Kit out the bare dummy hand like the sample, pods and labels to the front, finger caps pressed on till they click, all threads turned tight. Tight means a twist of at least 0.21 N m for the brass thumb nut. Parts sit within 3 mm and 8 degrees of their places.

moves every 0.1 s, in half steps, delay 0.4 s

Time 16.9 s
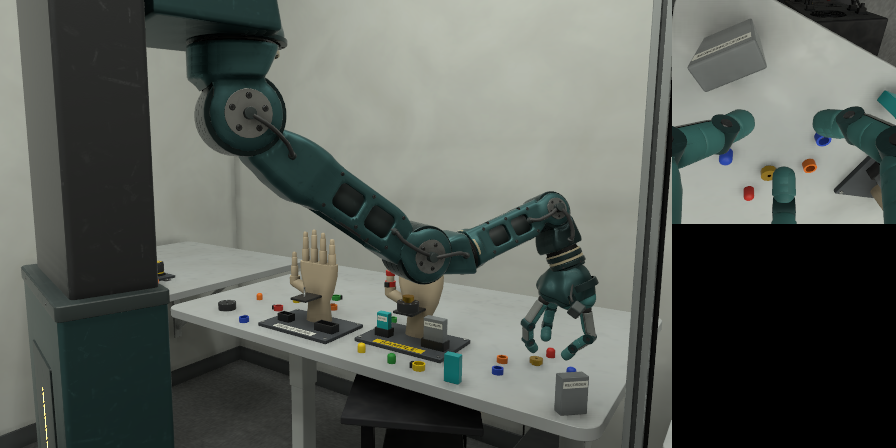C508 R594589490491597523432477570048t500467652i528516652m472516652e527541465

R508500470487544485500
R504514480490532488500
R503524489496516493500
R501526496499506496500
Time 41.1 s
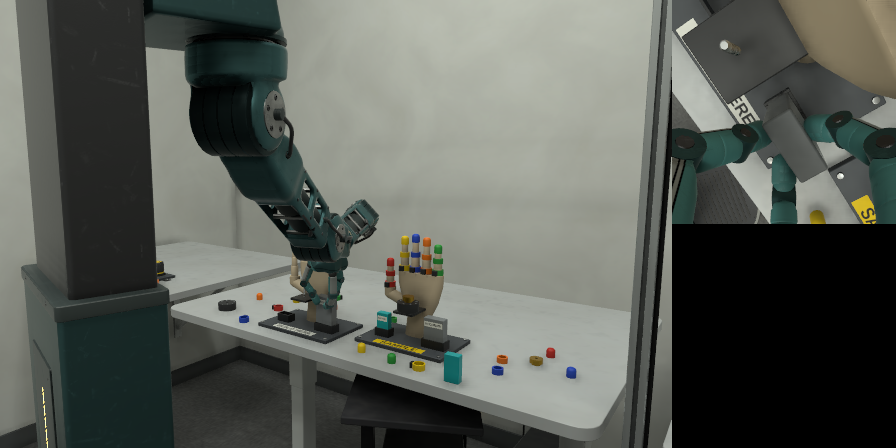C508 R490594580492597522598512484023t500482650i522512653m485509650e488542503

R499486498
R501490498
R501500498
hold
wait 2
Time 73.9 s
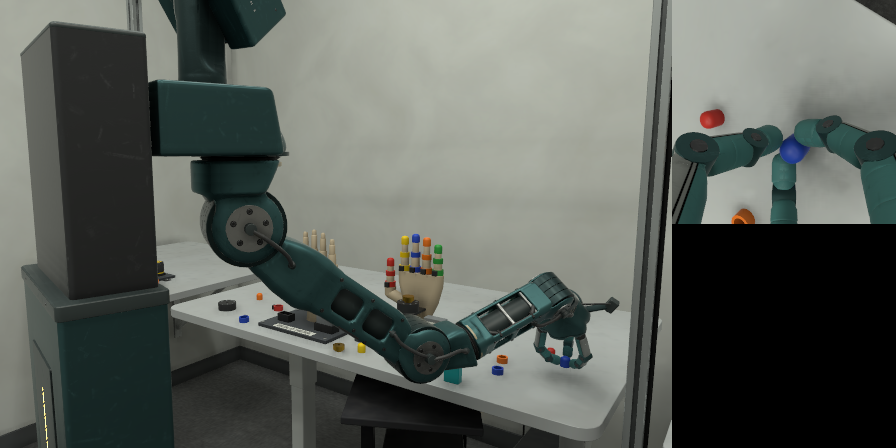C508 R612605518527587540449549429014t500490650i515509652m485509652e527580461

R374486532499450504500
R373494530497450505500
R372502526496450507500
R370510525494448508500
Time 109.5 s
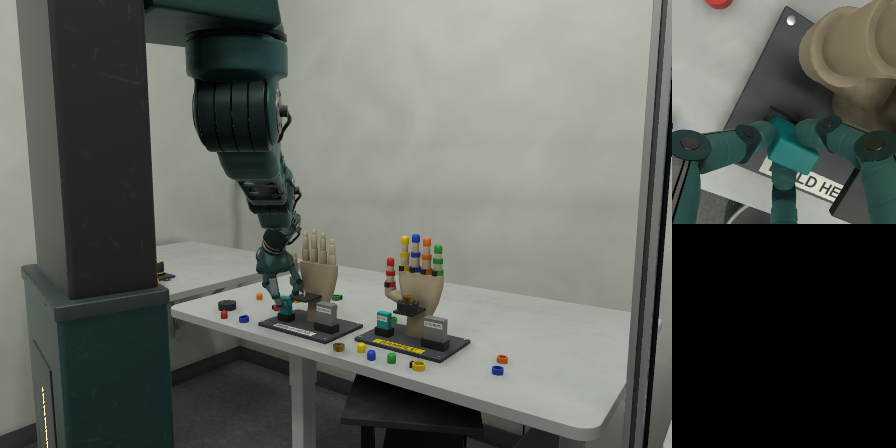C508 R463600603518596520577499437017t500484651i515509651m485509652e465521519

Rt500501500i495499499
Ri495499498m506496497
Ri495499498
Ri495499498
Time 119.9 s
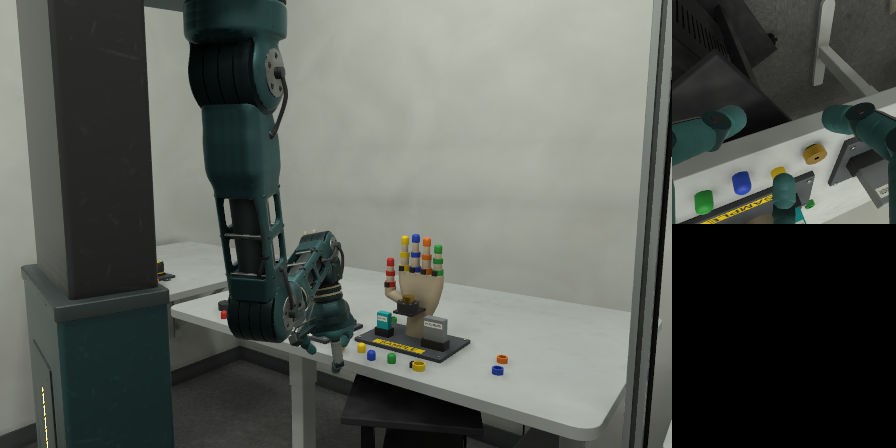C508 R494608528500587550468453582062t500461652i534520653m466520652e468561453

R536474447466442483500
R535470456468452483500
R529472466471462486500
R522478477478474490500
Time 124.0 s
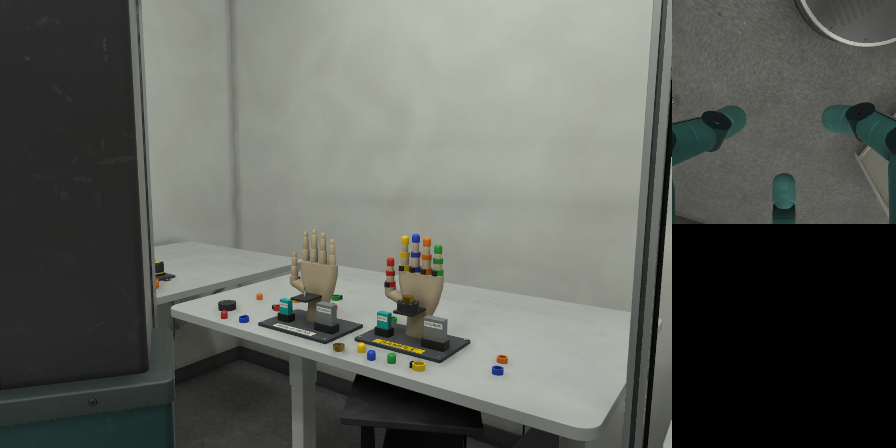C508 R373599450500600500436500423062t500461652i534520653m466520652e411561399

B480498556
B482498550
R501500502 B484498545
B486498539
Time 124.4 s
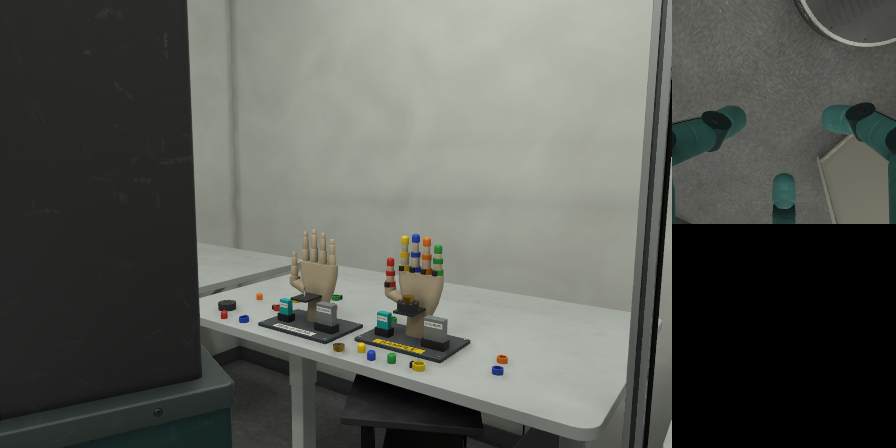C508 R363598428500600500453500412062t500461652i534520653m466520652e410561385

B488499532
B491499525
R501500502 B494499520
B496499514
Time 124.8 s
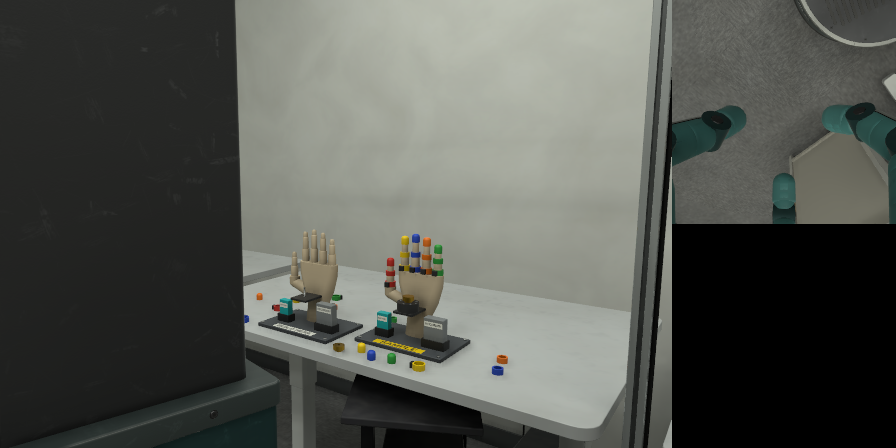C508 R358599412500600500466500406062t500461652i534520653m466520652e410561375

R501502502500502500500
B502499501
B508499496
B514499493
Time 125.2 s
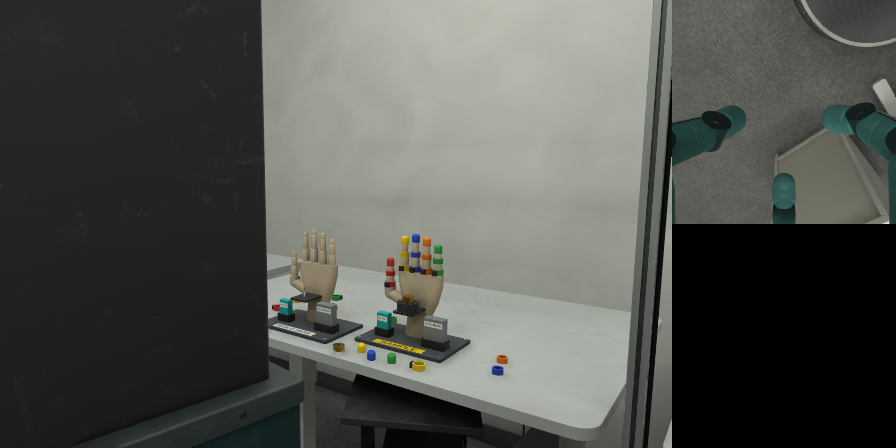C508 R357598404500600500472500404062t500461652i534520653m466520652e412561370

B520499490
B526499487
R499500502 B532499483
B537499480
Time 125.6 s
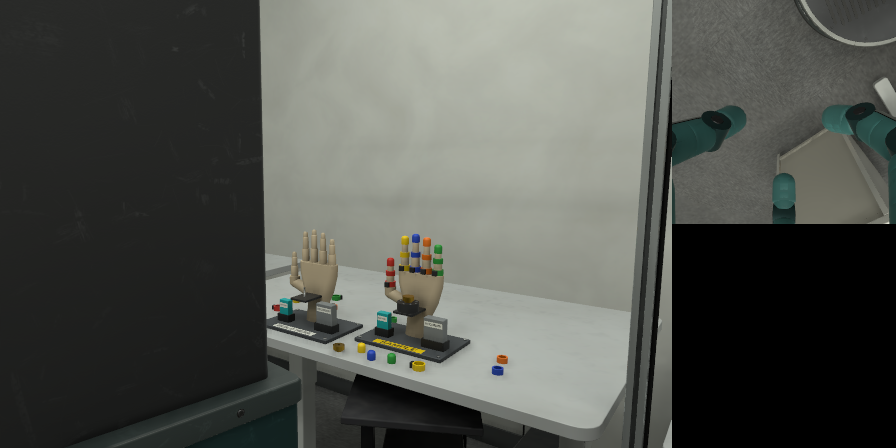C508 R356598406500600500470500405062t500461652i534520653m466520652e411561370

B542499476
B547499472
B552499467
B557498463
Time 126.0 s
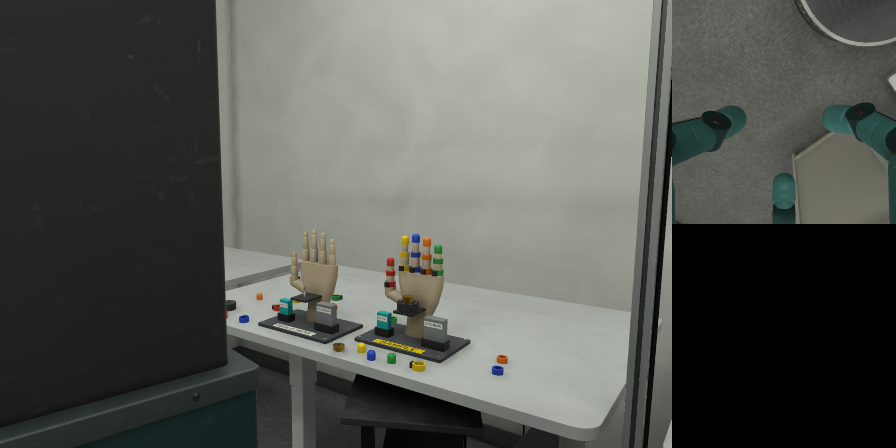C508 R353598420500600500464500407062t500461652i534520653m466520652e406561380

B560498459
B564498456
B567498453
R502500501 B571498449
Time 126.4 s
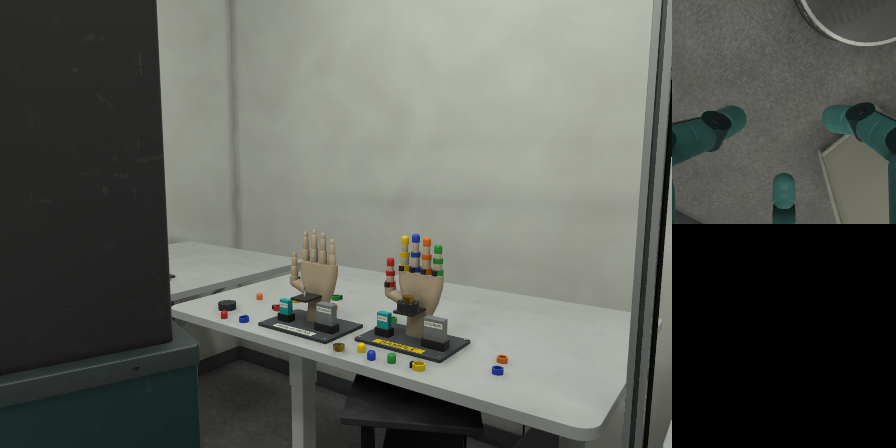C508 R348598444500600500455500411062t500461652i534520653m466520652e397561398

B572497447
B574497444
B576497443
B578497442
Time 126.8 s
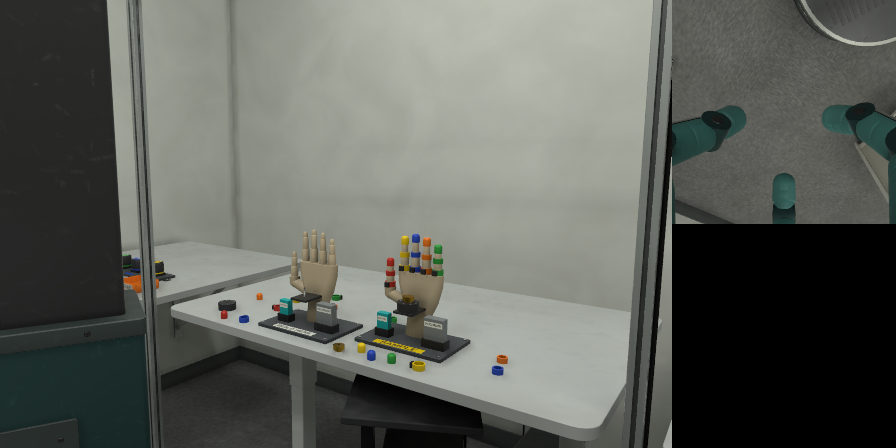C508 R345598477500600500443500418062t500461652i534520653m466520652e388561424

B578496440
B577496439
B577496441
B577496442
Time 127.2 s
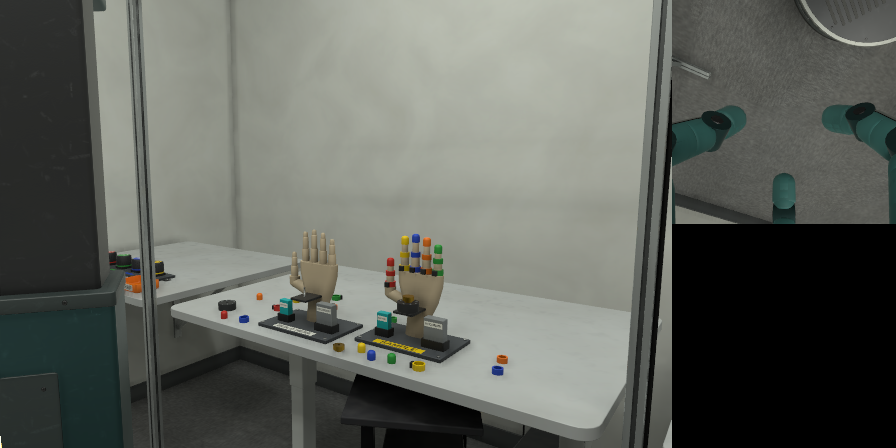C508 R348598516500600500430500428062t500461652i534520653m466520652e382561456

B575496442
B573496444
B571496446
B568496448
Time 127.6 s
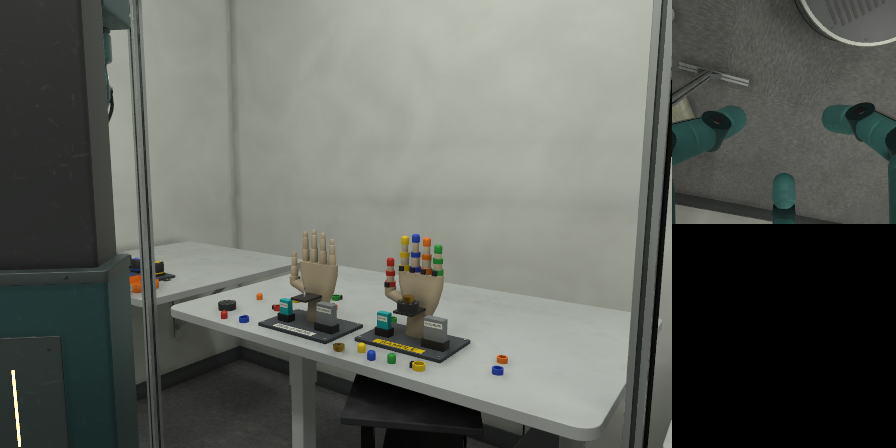C508 R359599555500600500419500441062t500461652i534520653m466520652e381561489

B565497451
B561497455
B557497457
B553497460
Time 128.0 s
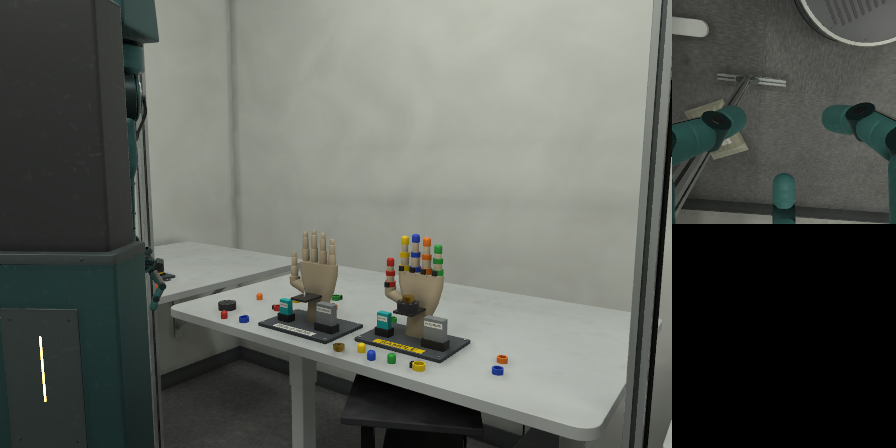C508 R374599589500600500410500455062t500461652i534520653m466520652e386561521

B548498465
B544498470
B538499473
B533499478
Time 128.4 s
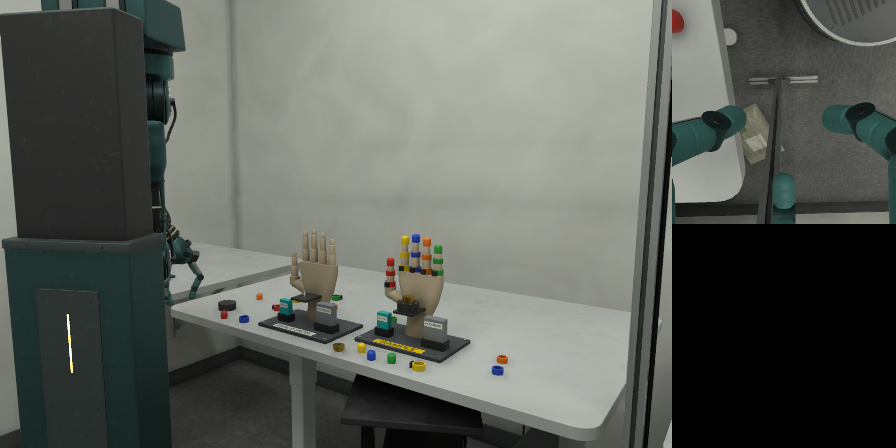C508 R392599615500600500405500468062t500461652i534520653m466520652e394561547

B526499482
R498498499 B521499486
B515499491
B509500495
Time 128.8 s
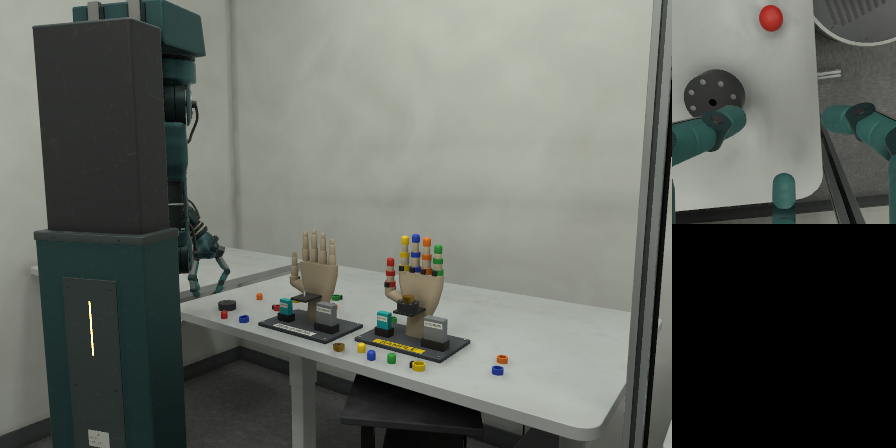C508 R405599632500600500403500477062t500461652i534520653m466520652e402561565

hold
hold
hold
R499500498
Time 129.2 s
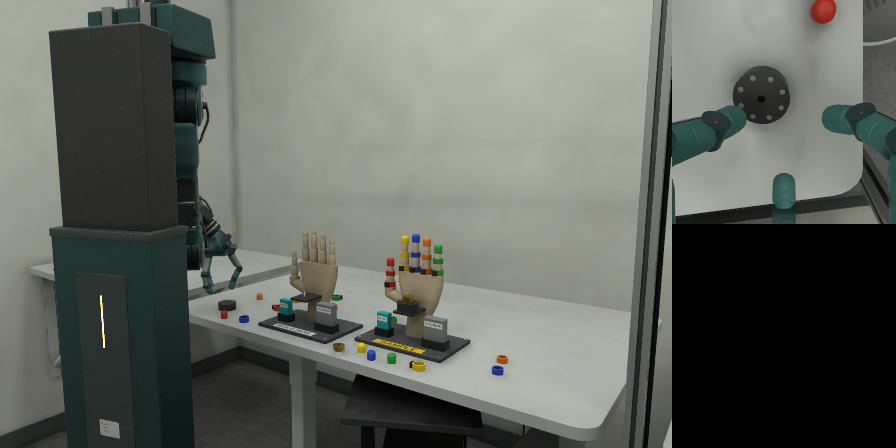C508 R412599639500600500402500481062t500461652i534520653m466520652e407561574

hold
hold
hold
hold
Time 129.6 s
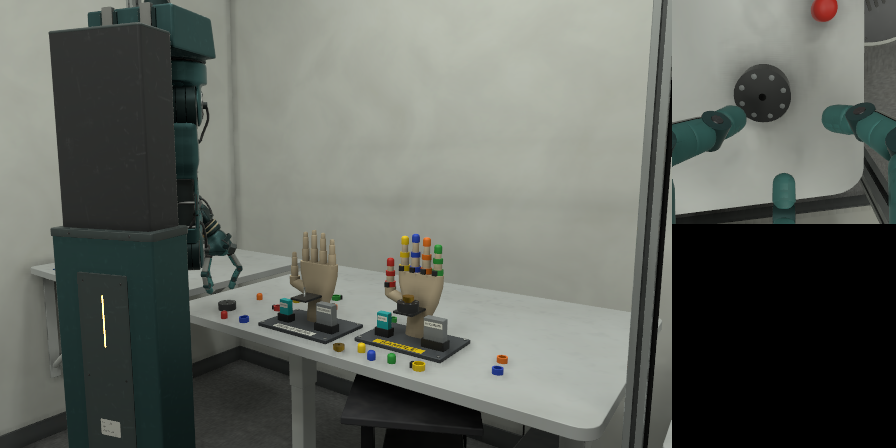C508 R412598639500600500402500481062t500461652i534520653m466520652e407561575

R510500499500502500500
R523500499500504500500
R533510498500506500500
R535518498500506500500
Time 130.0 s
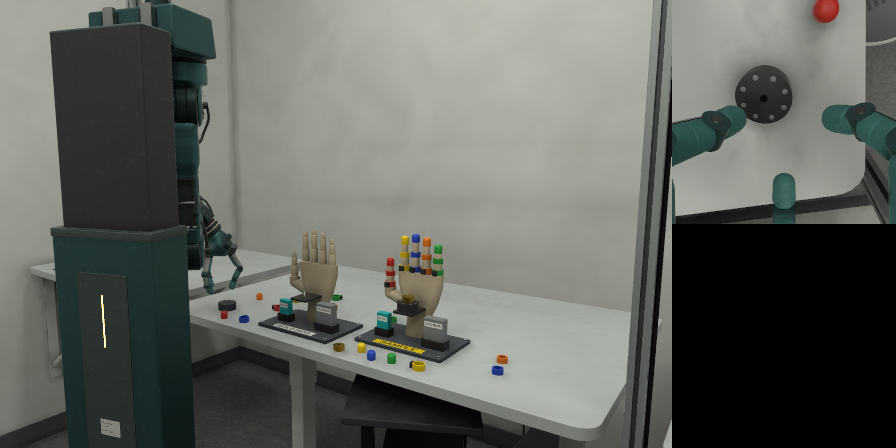C508 R412599639500600500402500481062t500461652i534520653m466520652e407561575

R523524499
R508520500
R500514500
hold
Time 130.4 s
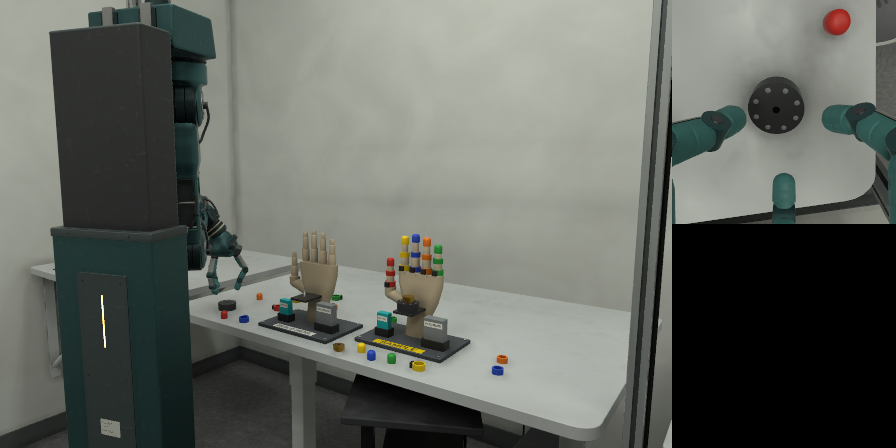C508 R417600639500600500401500484062t500461652i534520653m466520652e408561574

hold
hold
R500510500
R500520500
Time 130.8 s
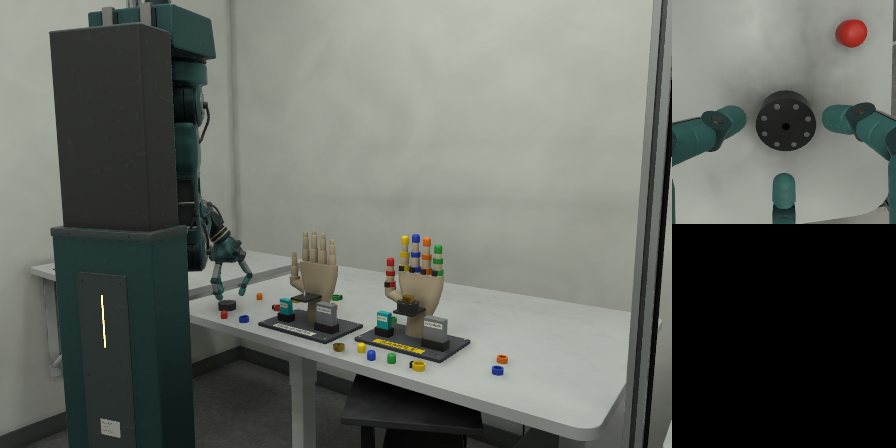C508 R419603639500600500401500485062t500461652i534520653m466520652e409562573

R498532499
R498536499
R499532498
R500520500
R500510500
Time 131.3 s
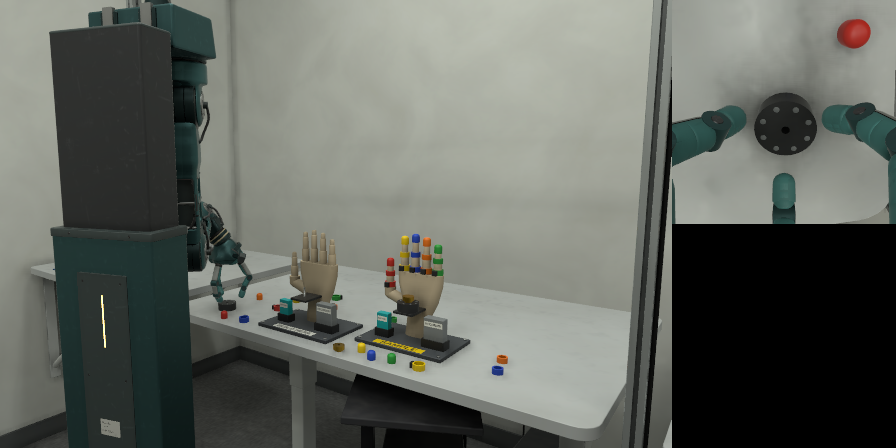C508 R419605639500600500401500485062t500461652i534520653m466520652e409562573

hold
hold
Rt500502500i497498500m502499500
Rt500504500i495497500m504498500
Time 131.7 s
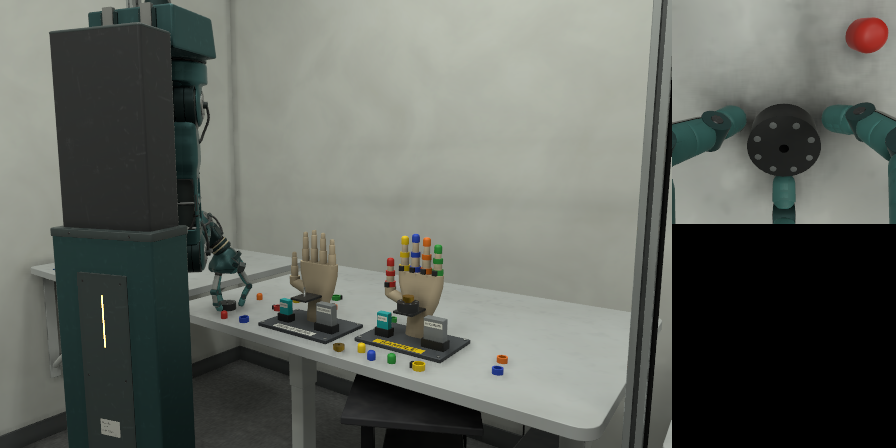C508 R418612639500600500401500485062t500461652i534520653m466520652e409562571

Rt500504500m504498500
Rt500504500i495497500m504498500
Rt500504500i495497500m504498500
Rt500504500i495497500m504498500
Rt500504500i498499500m504498500
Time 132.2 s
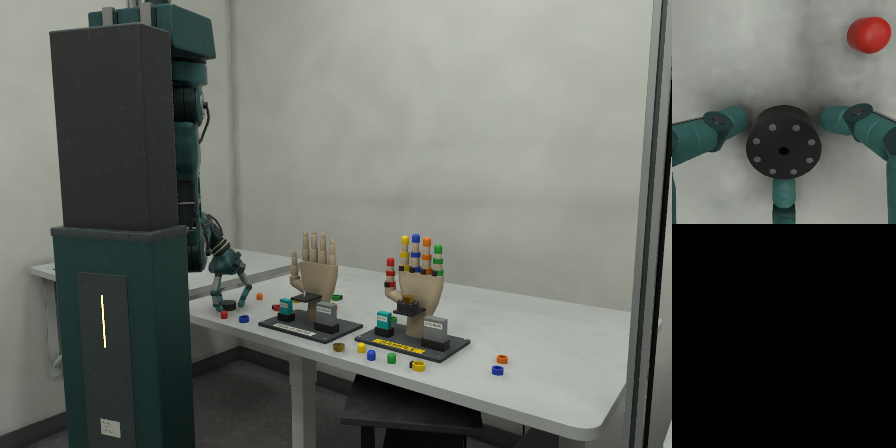C508 R418612639500600500401500485058t500463652i532518653m467519652e409562571

Rt500502499i495497498m504498498
Rt500508497i488493495m511493496
Rt500514495i481489491m518490492
Rt500515495i480489491m519489492
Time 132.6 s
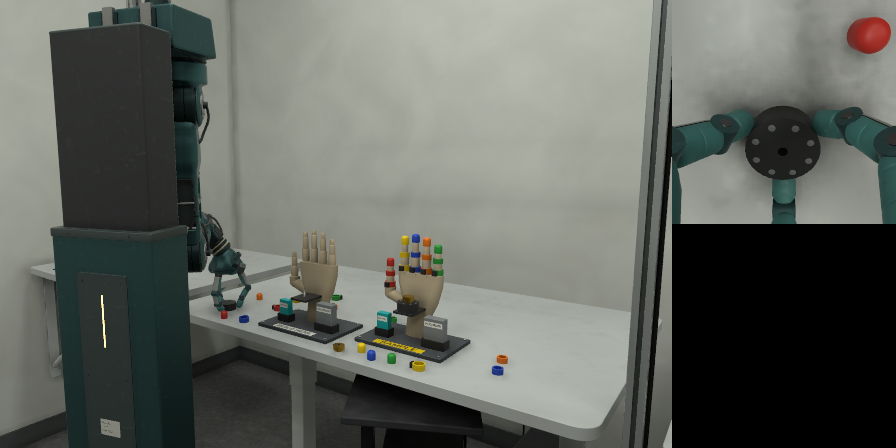C508 R418612639500600500401500485048t500467652i527516653m471517653e409562571

hold
hold
R500486500
R502468499
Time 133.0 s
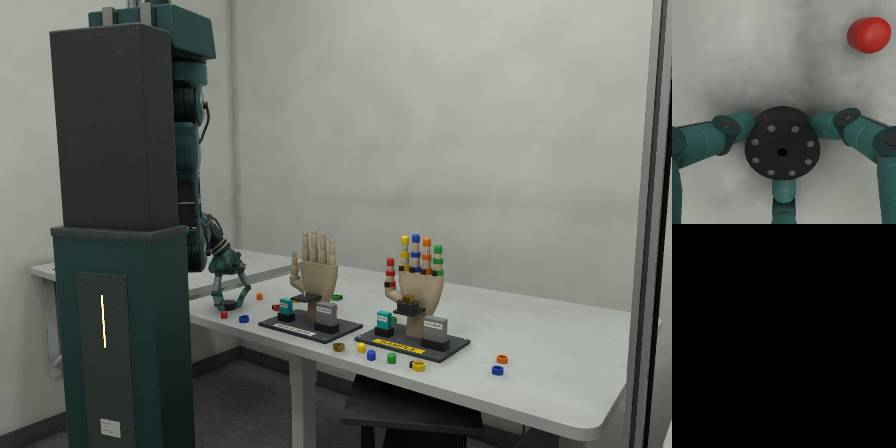C508 R418612639500600500401500485045t500468652i526515652m473516652e409562571

R509442489
R522424475500502500500
R544418451502502499500
R565422430501500498500
R583440415497500497500
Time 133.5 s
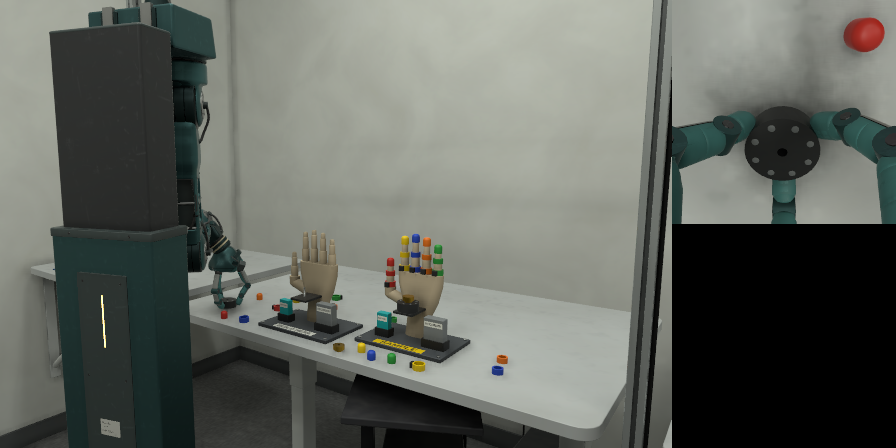C508 R418609639500600500401500485045t500469652i526515652m473516652e409562572

R589458408495504497500
R587476409492510500500
R582486413490514503500
R578488420491516505500
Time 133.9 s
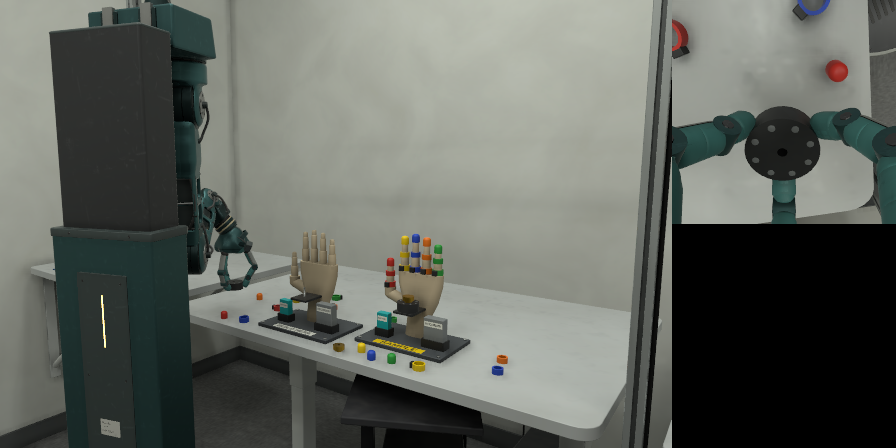C508 R427593630500600501401501486045t500469652i526515652m473516652e410562566

R577486429493518504500
R581476444499520502500
R589468456502520499500
R590462465503516497500
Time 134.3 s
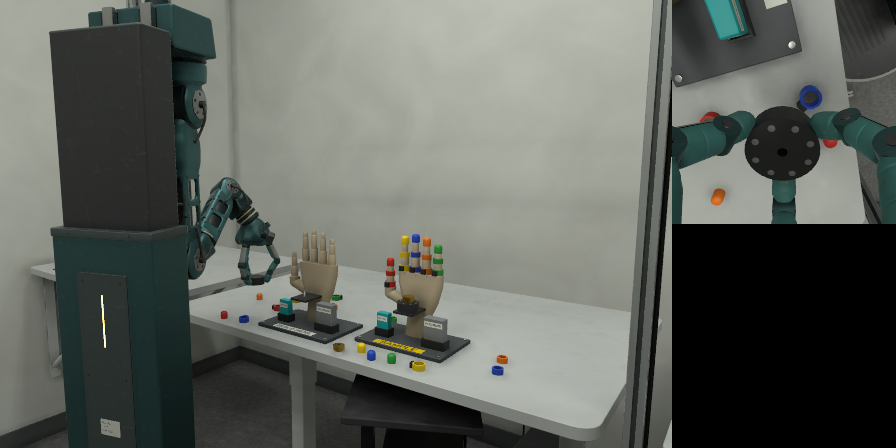C508 R444587612499600497400499491045t500469652i526515652m473516652e409563558

R584464473505514494500
R569472479505510494500
R551484483503508495500
R530502489501504496500
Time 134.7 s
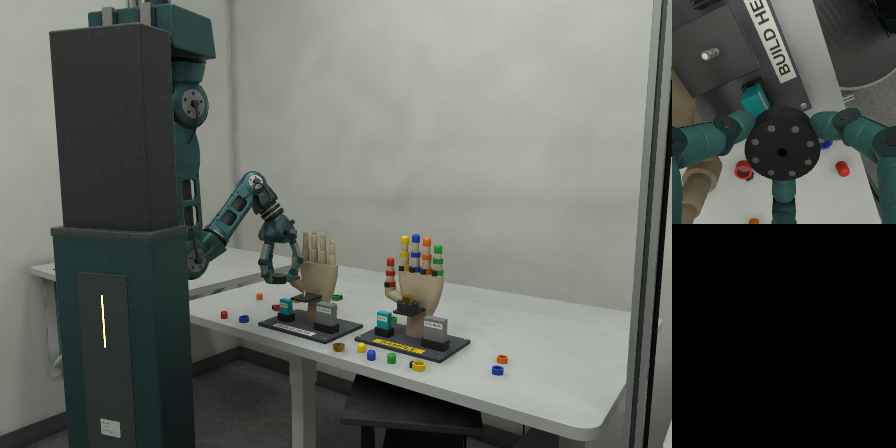C508 R461582599496600496400496505045t500469652i526515652m473516652e411563562

R515518495
R504530499
R500528500
R500518500
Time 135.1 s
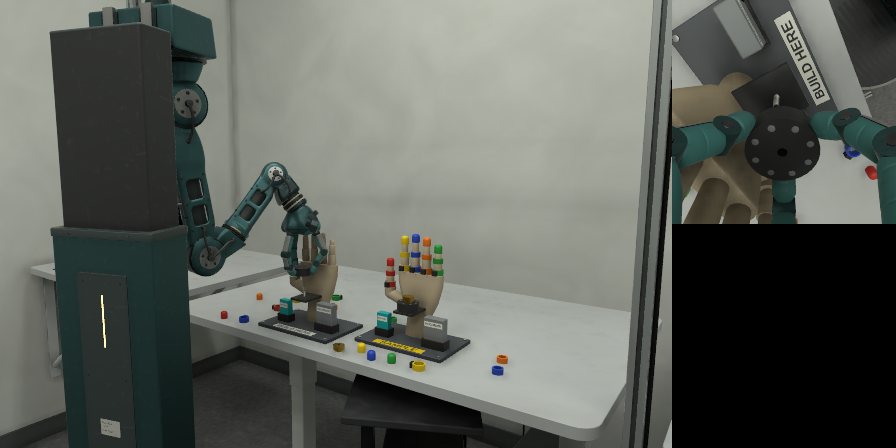C508 R476576594498600499401499512045t500469652i526515652m473516652e419562567

R500508500502500499500
hold
hold
R498500499
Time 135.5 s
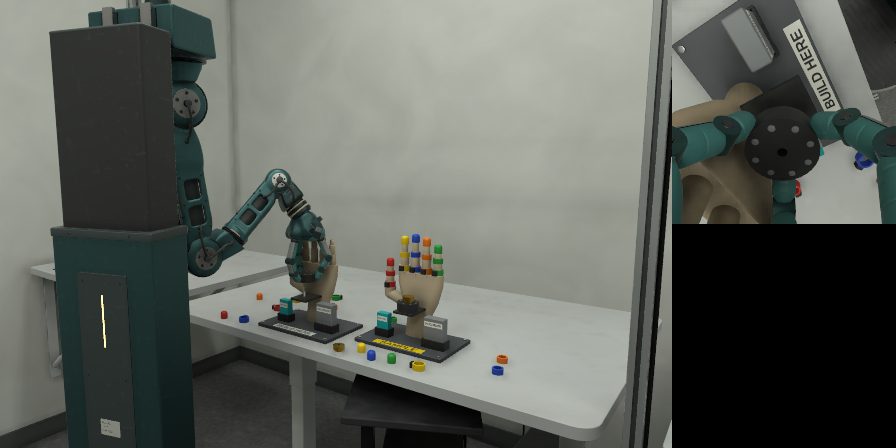C508 R478581594500600499401500513045t500469652i526515652m473516652e417562565

R497502497
R496504495
R496504495
hold
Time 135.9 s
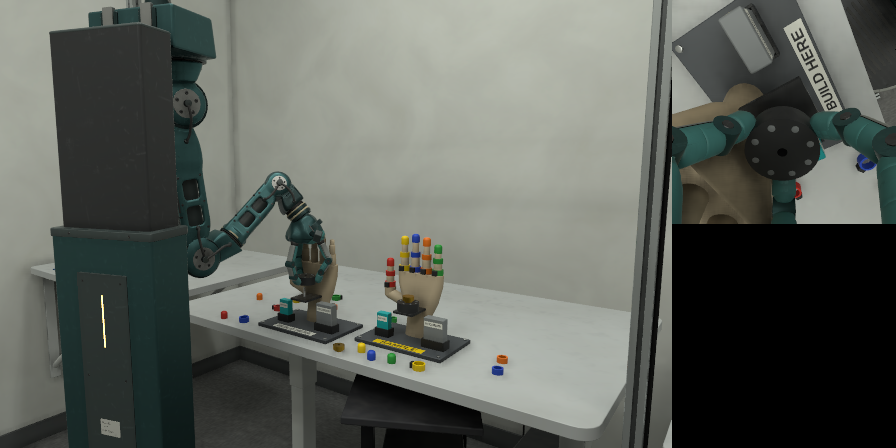C508 R478582594500600500401500513045t500469652i526515652m473516652e416562565

hold
hold
R500502500
hold
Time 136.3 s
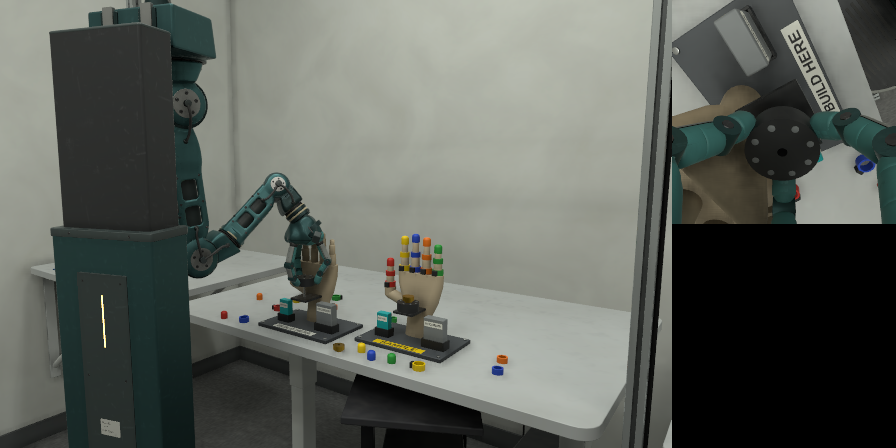C508 R477583593500600500401500513045t500469652i526515652m473516652e415562564

R499506498
R499508498i482489492
R499512498
R500512500
R500512500
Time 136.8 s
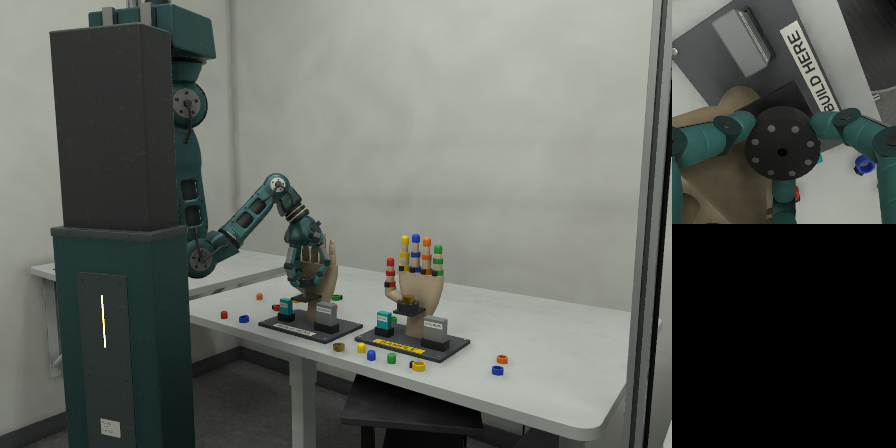C508 R477583593500600500401500513045t500469652i526515652m473516652e415562564

R498512501
R498512501
R500510500
R500510500
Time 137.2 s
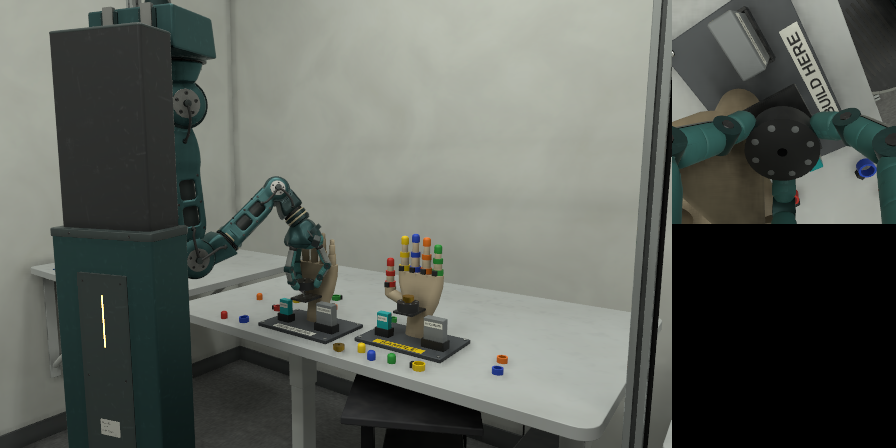C508 R477585592500600500401500513045t500469652i526515652m473516652e413562563

R500512500
R500512500
R500512500
R500510500
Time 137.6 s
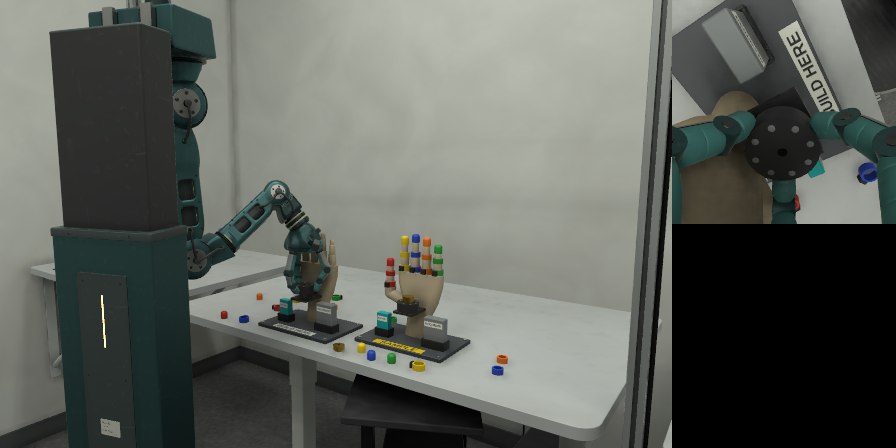C508 R477588593500600500401500513045t500469652i526515652m473516652e412563562

hold
hold
Rt500512496i486491494m514491494
Rt500505498i494496498m506496498
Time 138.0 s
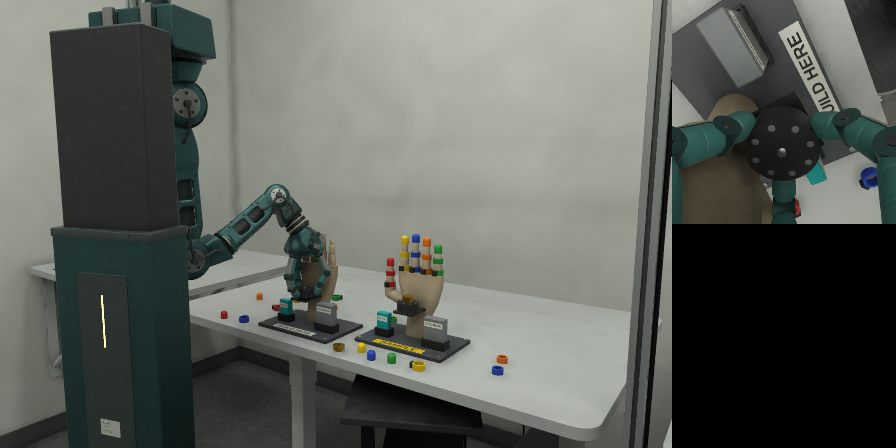C508 R477590593500600500401500513045t500469652i526515652m473516652e411563561

Rt500499500i501500500m499500500
Rt500499500
Rt500498500i501501500m499501500
Rt500498500i502501500m498501500
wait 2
Ri502501500
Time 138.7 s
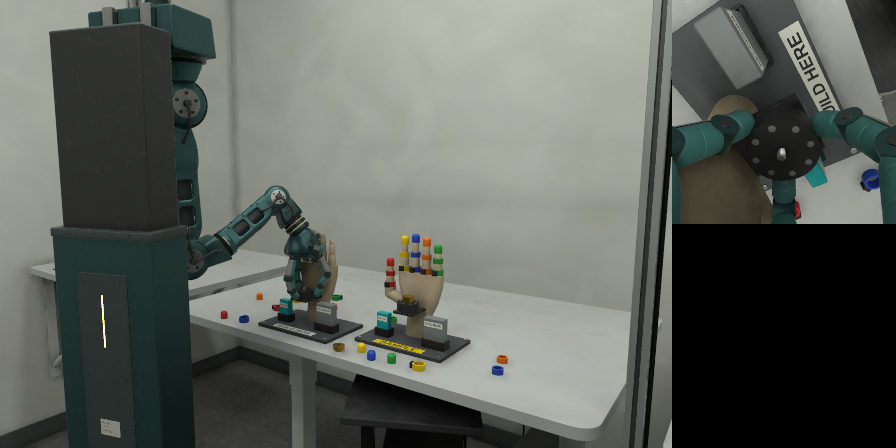C508 R477591593500600500401500513049t500466652i528516652m471517652e411563561

Ri502501500
Rt500499500
Rm499500500
hold
R500498500
R500488500
R500474500
R500452500
R501434502
R501428502
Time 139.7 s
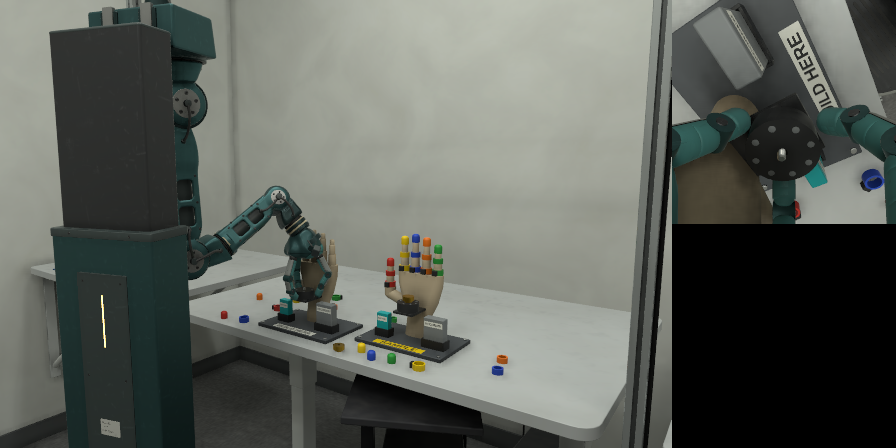C508 R477591593500600500401500513054t500464652i531518652m469518652e411563561

R502432499t500501500i498499500m501499500
R504450493498504501500t500504500i496498500m504498500
R508472485498508501500i496498500
R517500472497516503500t500504500i496498500m504498500
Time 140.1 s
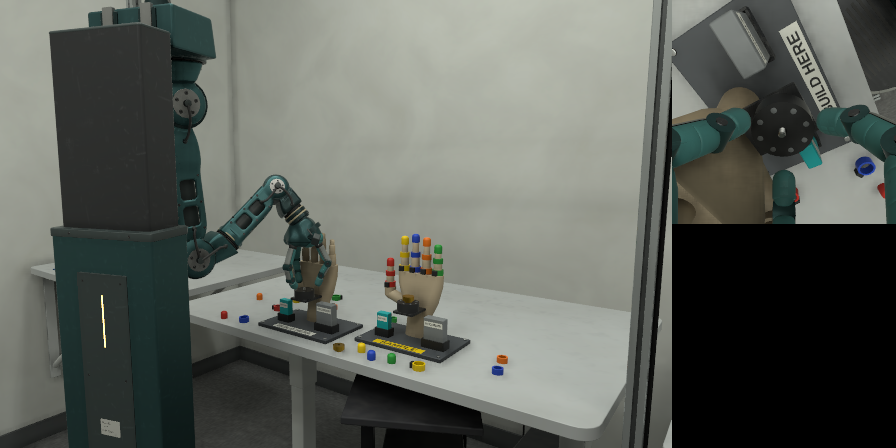C508 R477582593500600500401500513055t500464652i531518652m469518652e415562564

R526522455497526503500t500504500i496498500m504498500
R537542435497538503500
R544554418497546503500t500501500i498499499
R548564408498548501500t500505498i492495497m507496497
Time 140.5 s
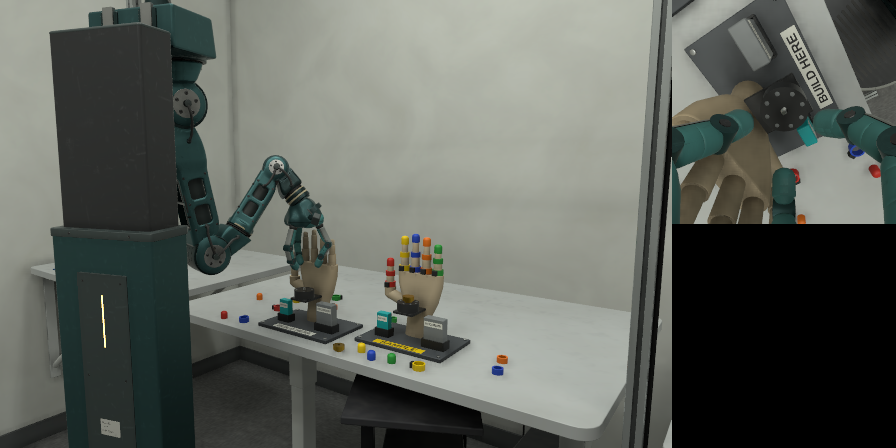C508 R477571591500600500401500516048t500467652i528516652m472516652e422561569

R549568406498546499500t500500501i499499500m501500500
R546570409499542496500t500505499i494496498m506496498
R546568415500538494500t500498502i503502502m498501502
R535566435500530494500t500499501
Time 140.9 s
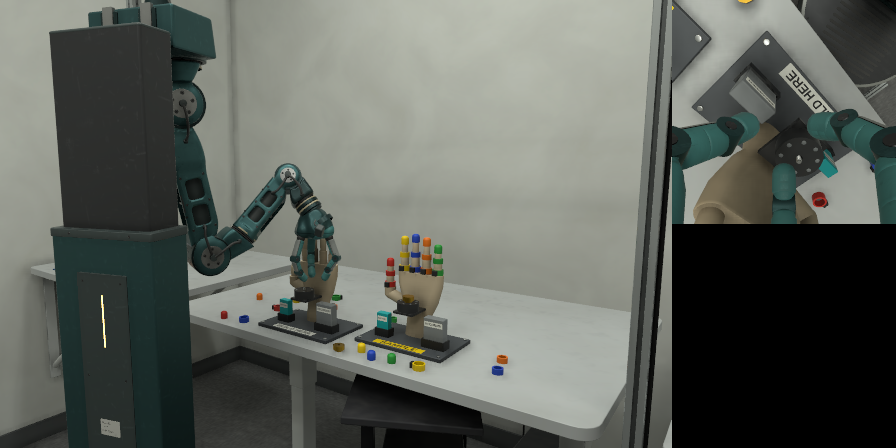C508 R484579579497600498408498539040t500471652i524514652m475514652e422561566

R525560453500520494500
R513546475499512496500
R505532490
R501516498
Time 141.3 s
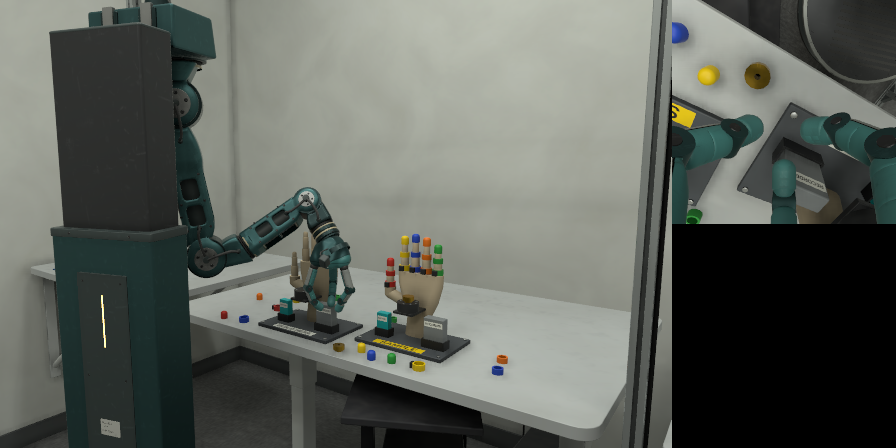C508 R494593561498600499424499565031t500474652i520511651m480512651e423562563

R500506500
hold
hold
R501512502
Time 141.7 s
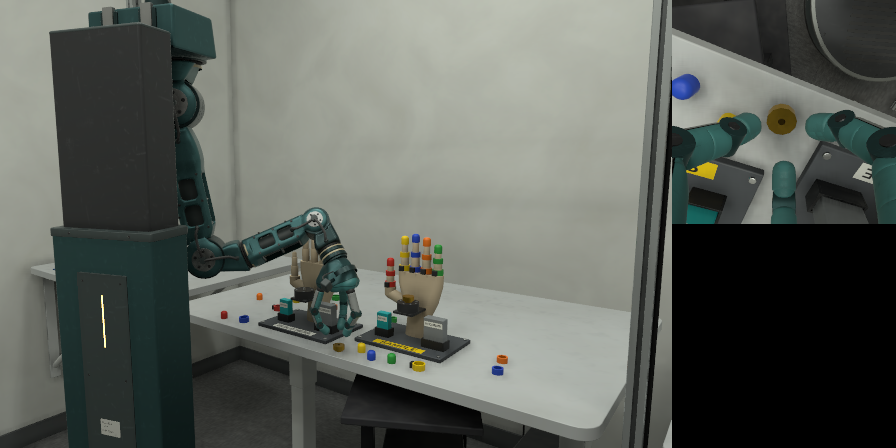C508 R498603554499600499431500573037t500472653i523513653m477513653e422562562

R503522503502500499500
R502534501
R502536499
R500530500
R500520500
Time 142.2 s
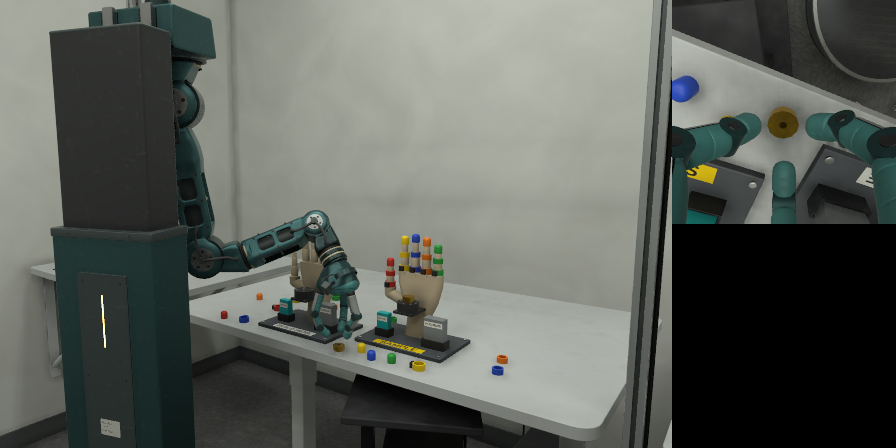C508 R498604554500600499431501573037t500472653i523513653m477513653e422562561

hold
hold
R500500500
Rt500506500i495497500m505497500
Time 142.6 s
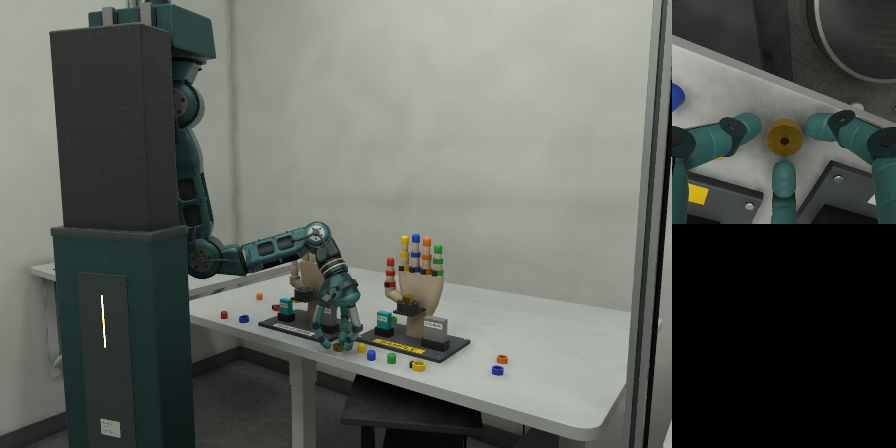C508 R498611554500600500431500573037t500472653i523513653m477513653e421562561

hold
Rt500506500i495497500m505497500
Rt500506500i495497500m505497500
Rt500506500i495497500m505497500
Rt500503499i496498498m504498498
